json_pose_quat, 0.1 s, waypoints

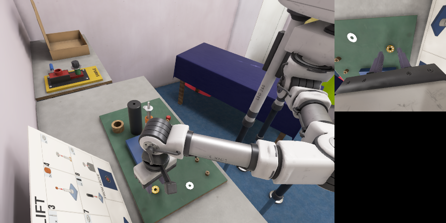R 787 -50 52, 0 -1 -100, 100 8 0, 38. Base. Camera 939 193 606, -44 -60 -67, -83 56 4
{"arm": {"position": [0.787, -0.050, 0.052], "rotation": [0.004, 0.677, 0.736, -0.003], "gripper": 0.038}, "base": [0.000, 0.000, 0.000]}

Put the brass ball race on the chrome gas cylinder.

{"arm": {"position": [0.787, -0.050, 0.033], "rotation": [0.003, 0.677, 0.736, -0.002]}}
